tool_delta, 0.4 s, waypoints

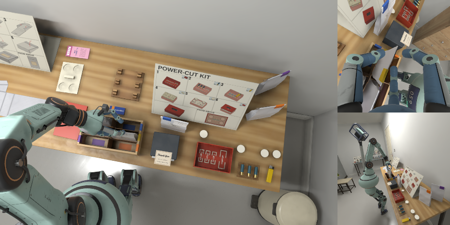R -195 984 152, 71 70 -12, -14 -2 -99, 41, tips 0 -29 146, 25 14 147, -24 14 146. Base. Camera 1222, 0 98 21, 100 0 0

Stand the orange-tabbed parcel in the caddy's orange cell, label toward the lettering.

R558425478510499493501t500500500i501501500m500500500 B500500500
